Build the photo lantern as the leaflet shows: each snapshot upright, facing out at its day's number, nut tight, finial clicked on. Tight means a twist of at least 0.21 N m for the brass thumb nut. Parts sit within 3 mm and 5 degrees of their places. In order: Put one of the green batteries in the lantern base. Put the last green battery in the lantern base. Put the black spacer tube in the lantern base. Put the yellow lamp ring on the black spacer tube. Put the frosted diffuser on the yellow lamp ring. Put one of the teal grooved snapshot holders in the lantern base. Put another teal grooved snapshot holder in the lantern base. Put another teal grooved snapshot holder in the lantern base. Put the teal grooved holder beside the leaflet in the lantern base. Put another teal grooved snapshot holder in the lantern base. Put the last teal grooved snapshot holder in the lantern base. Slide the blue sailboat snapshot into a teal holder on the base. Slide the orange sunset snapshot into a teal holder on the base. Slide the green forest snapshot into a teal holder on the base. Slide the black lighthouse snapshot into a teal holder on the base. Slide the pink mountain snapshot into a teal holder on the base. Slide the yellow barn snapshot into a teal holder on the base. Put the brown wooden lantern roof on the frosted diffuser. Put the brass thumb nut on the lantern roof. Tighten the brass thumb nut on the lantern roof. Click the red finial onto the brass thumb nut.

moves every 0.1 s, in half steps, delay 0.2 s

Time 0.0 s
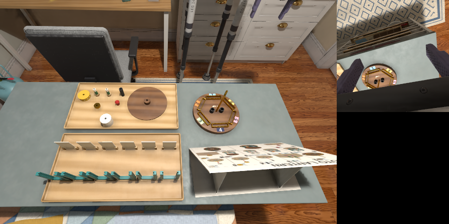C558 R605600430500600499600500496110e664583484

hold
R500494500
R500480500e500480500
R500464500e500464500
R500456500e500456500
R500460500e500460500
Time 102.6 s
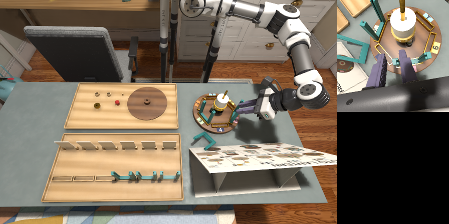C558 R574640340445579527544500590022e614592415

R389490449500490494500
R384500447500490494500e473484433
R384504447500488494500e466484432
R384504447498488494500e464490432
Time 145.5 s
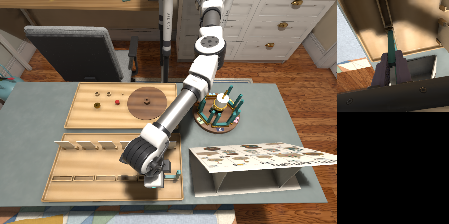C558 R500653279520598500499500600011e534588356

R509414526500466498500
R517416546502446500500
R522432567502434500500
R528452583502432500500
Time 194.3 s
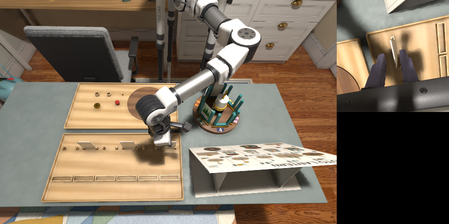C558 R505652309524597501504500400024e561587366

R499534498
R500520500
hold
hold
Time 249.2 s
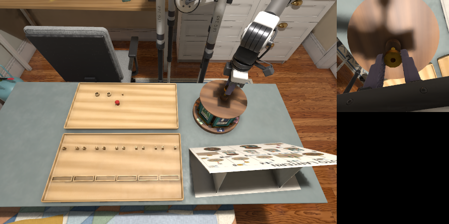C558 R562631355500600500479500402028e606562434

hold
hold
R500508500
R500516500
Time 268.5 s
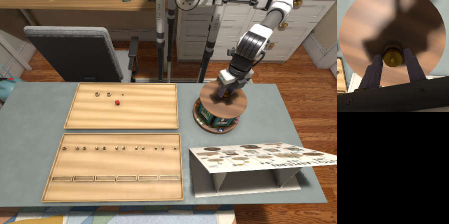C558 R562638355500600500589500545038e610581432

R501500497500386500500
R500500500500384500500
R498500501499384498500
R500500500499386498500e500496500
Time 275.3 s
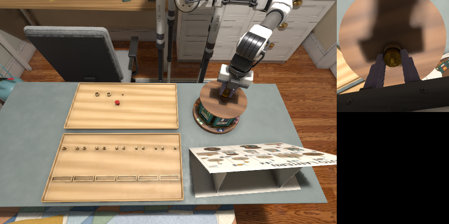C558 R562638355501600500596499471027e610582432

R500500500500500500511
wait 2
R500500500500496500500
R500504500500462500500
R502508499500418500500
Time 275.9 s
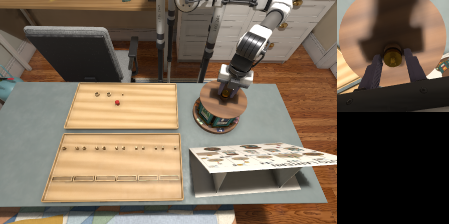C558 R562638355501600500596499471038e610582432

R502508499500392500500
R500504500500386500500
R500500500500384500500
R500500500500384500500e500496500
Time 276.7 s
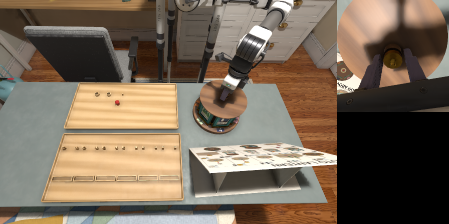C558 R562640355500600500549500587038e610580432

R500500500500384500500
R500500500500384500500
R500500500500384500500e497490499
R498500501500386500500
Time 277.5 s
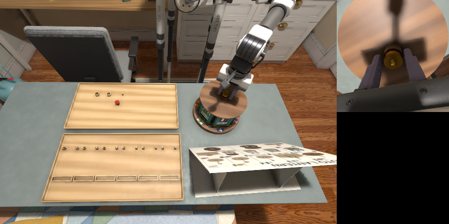C558 R562640355501600500408500539038e609574432

R500500500499386498500
R500500500499384498500e498486501
R500500500500384500500
R500500500500384500500
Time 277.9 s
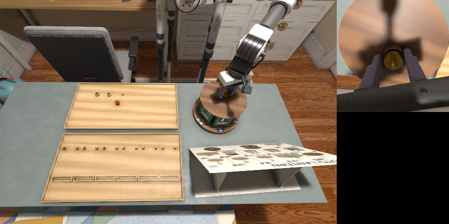C558 R562640355500600500410501457038e608570432

R500500500499386498500
R500500500499386498500
R500500500500384500500
R499500498500388500462e496482500
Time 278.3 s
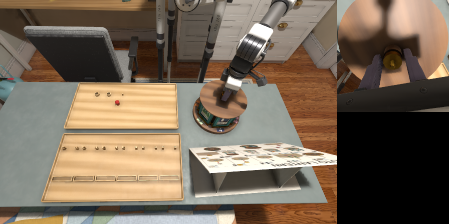C558 R562640355500600500473500404038e608566432

R500500500500424500500
R500500500500468500500
hold
hold
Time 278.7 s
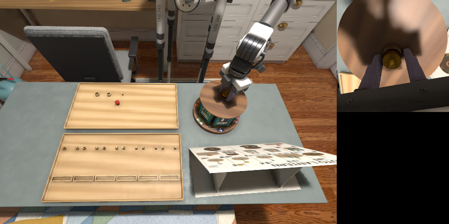C558 R562640355500600500545500410038e606563432

R499500498500500500500
hold
hold
R500500500500546500500
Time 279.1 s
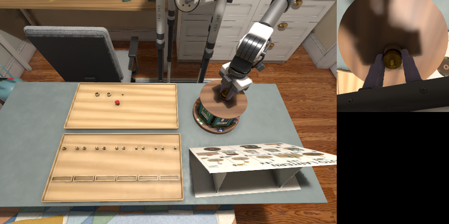C558 R562640355500600500547500412029e606562432

R500500500500592500500
R502500499500612500500
R501500497500614500500
R501500497501614502500e507528502
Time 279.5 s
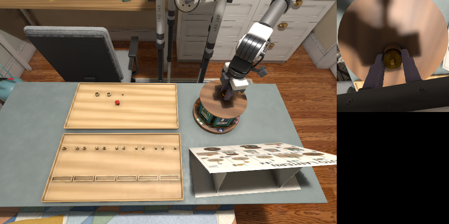C558 R562640355500600500507500400029e607564432

R501500497499614503500
R501500497499614503500
R500500500500614500500
R500500500500614500500
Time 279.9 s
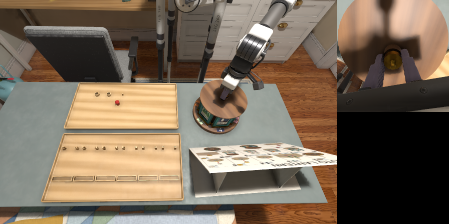C558 R562640355500600500430500428029e608569432

R500500500500614500500
R500500500501612502500
R500500500501612502500
R500500500501614502500
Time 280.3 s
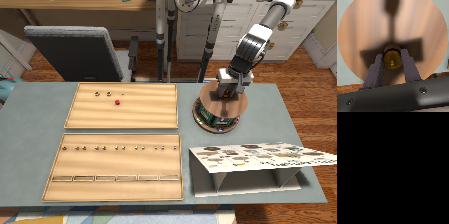C558 R562640355501600500400501503029e609572432

R502500499500614500500
R502502499500614500500
R502502499500612500500
R502502499501600502500
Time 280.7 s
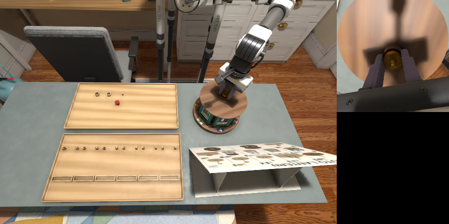C558 R562640355501600500435500576029e609575432

R502502499501584502500
R502502499500568500500
R502500499500558500500
R501500497500548500500
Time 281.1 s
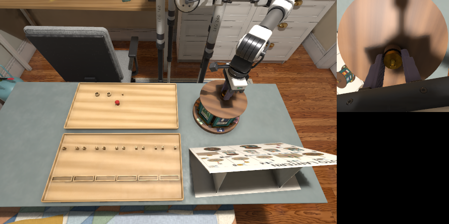C558 R562640355500600500498500600029e610578433

R501500497500540500500
R501500497500534500500
R501500497500532500500
R501500497500534500500
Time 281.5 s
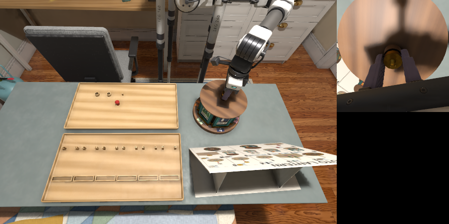C558 R562640355500600500531500595029e610579433

R501500497500532500500
R501500497499522498500
hold
R501500497500504500500
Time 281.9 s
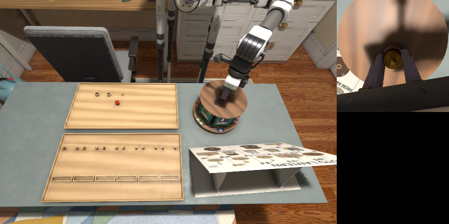C558 R562640355500600500551500586029e610579433

R501500497500504500500
hold
hold
hold
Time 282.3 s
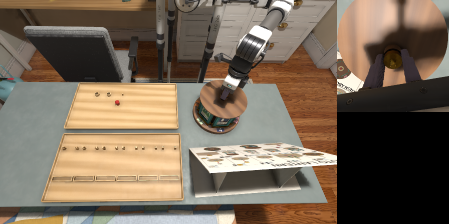C558 R562640355500600500554500584029e610579433

R501500497499510498500
R501500497499518498500
hold
R501500497500506500500
hold
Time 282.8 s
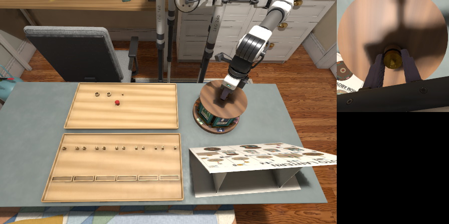C558 R562640355500600500559500581029e610579432

hold
R501500497500508500500
R501500497500516500500
hold
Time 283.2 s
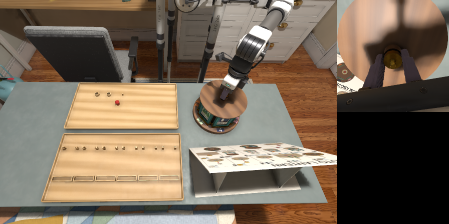C558 R562640355500600500561500580029e610580432

hold
hold
R500500500500500500500
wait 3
R500500500500500500514
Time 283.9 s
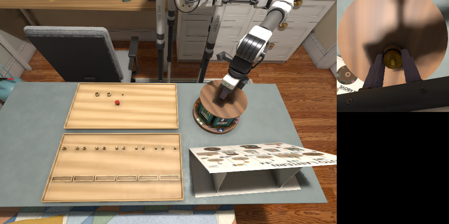C558 R562640355500600500566500576029e610580432

R500500500500500500513
hold
hold
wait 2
R500498500
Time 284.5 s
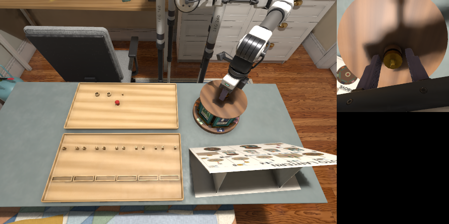C558 R562640355500600500566500576042e610580432

R499490498
R501480497499502498500
R500470500
R496458501
R488440502
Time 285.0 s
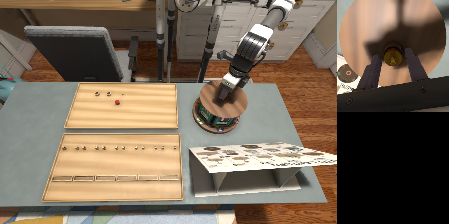C558 R562638355501600500566500575042e610578432

R465438503
R425464505
R391498507
R380522510
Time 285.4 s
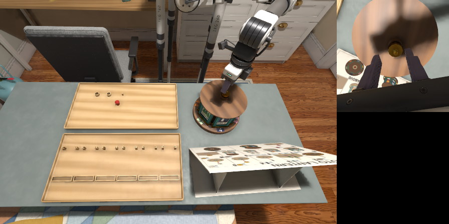C558 R559626356501600500566499575042e608572431

R378532510
R378536510
R378536510
R378536510
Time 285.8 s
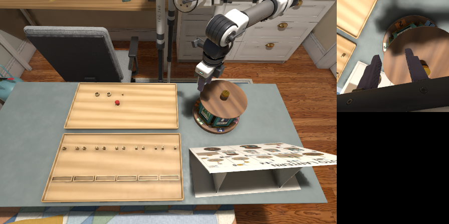C558 R535629357501600500566499575042e604570415

R378536510
R378536510
R378536510
R380536510
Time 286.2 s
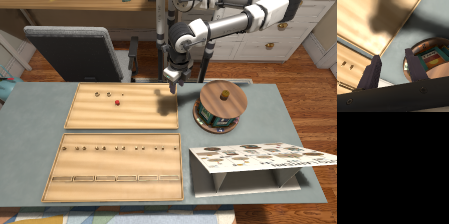C558 R509637359501600500566499575042e592571393

R378534510
R378534510e389526423
R378536510e386530432
R380536510
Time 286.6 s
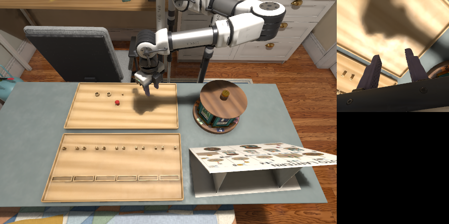C558 R483644362501600500566499575042e571573373

R384532510
R392532509
R409534507
R433544504
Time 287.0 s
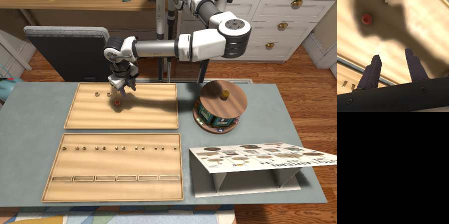C558 R457652364501600501566499575042e546579360

R456550502
R479550502
R494540500
R502522499
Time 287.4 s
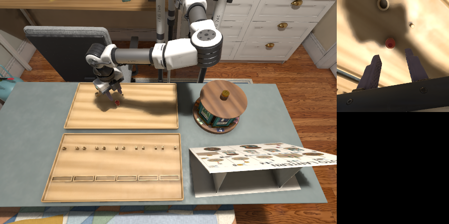C558 R442661365501600500566499575042e530584357

R500508500
hold
hold
hold
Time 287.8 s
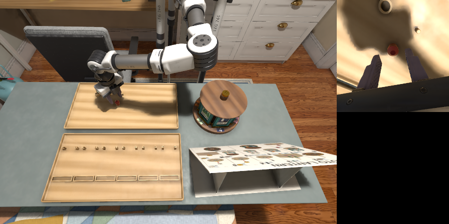C558 R441667365500600500566500575042e529587357

hold
hold
R500496500
R500494500
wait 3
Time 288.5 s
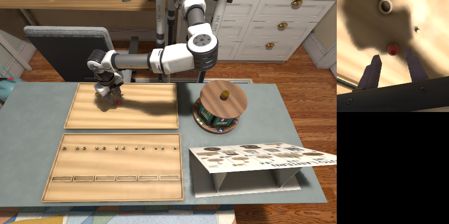C558 R441666365500600500566500575042e529587357

R500520500
R500540500
R502544499
R502534499
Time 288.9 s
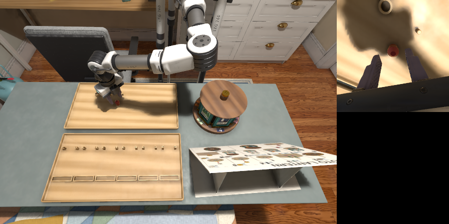C558 R441669365500600500566500575042e529588357

R501520502
hold
R500500500
R500500500500500500460
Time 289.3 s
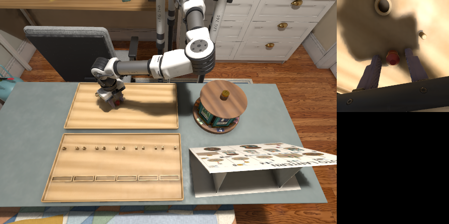C558 R441675365500600500566500575042e528592357

R500500500500500500460
R500500500500500500460
R500500500500500500462
hold
hold
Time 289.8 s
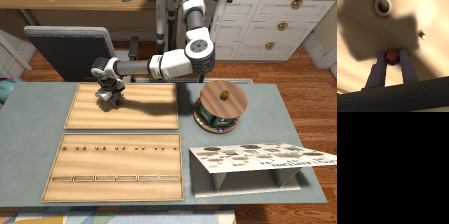C558 R441675365500600500566500575021e528592357

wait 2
R502492499
R500484500
R500474500
R502466499
R516452496
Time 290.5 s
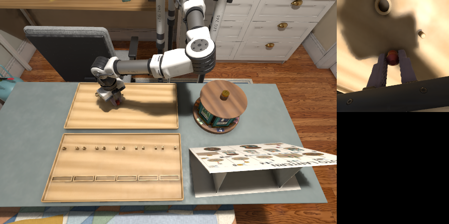C558 R441673365500600500566500575020e528591357

R535440495500502500500e543470505
R570442492500506500500e578466513
R601452489500508500500e606466524
R616458485500506500500e616468535
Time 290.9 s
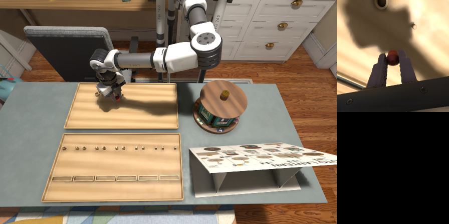C558 R444663365500600500567500574020e533585357

R619460487502506499500e618470545
R619462487501508497500e620470555
R619460487499508498500e615474565
R621460486500508500500e608474576
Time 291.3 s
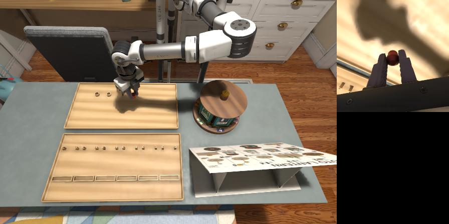C558 R467654362499600500570501571020e557578364

R621460486502506499500e605478584
R619460487502506499500e595480590
R619460487501508497500
R618460485499508498500
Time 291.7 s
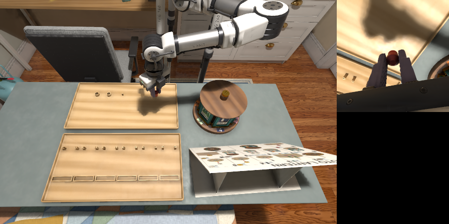C558 R493645359499600500574501567020e581573380

R618460485500508500500
R619460486500506500500
R619460487502506499500
R617462487502508499500
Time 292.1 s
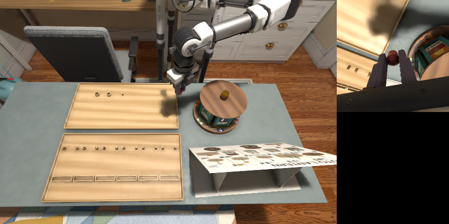C558 R518636356500600500578501562020e597570402

R615462486500508500500
R608464486499506498500
R598468488499506498500
R584480491
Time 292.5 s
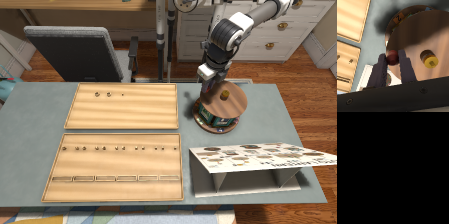C558 R543628354499600500581501558020e605569420

R572492492500504500500
R547514495
R522532496
R506528498
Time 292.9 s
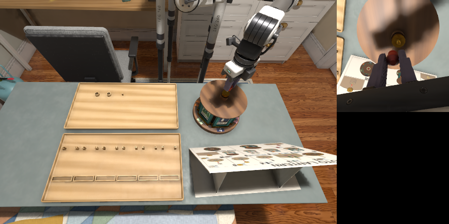C558 R562623352500600500583500555020e608570430

hold
hold
R500500500
hold
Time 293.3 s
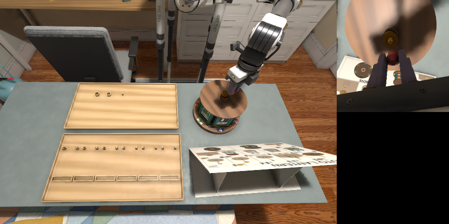C558 R565628351500600500584500555020e608572431

hold
R492500512
R485502523
R485506523
R491510514500502500500
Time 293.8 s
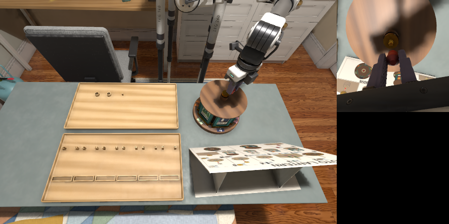C558 R564628353500600500584500555020e608572431

R496510506
R498508501
R500508500
R500510500
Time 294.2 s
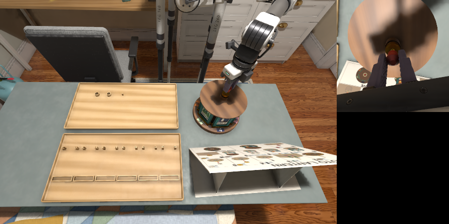C558 R562630355500600500584500554020e609573433

R500508500
hold
hold
hold
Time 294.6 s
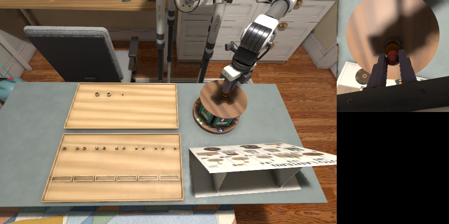C558 R562631355500600500584500554020e609574433

R500504500
R500510500
R500512500
R500510500
R502512499
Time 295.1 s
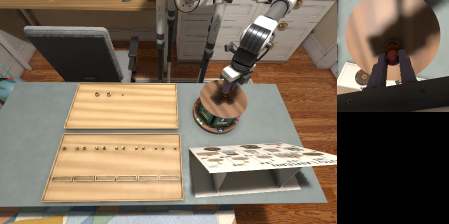C558 R562632355500600500584500554020e609574433

R502516499
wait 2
R500508500
R500502500
R500498500
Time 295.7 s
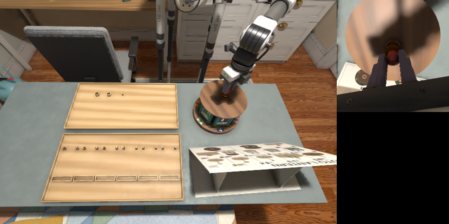C558 R562633355500600500584500554020e609574433

R500496500
hold
hold
R500500500
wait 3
R500500500500500500514
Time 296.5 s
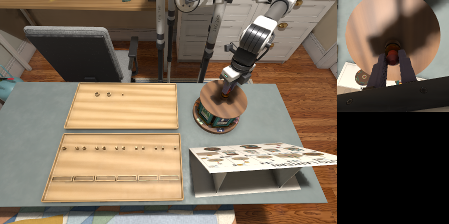C558 R562633355500600500584500554020e609574433

hold
hold
hold
R500496500
R500486500
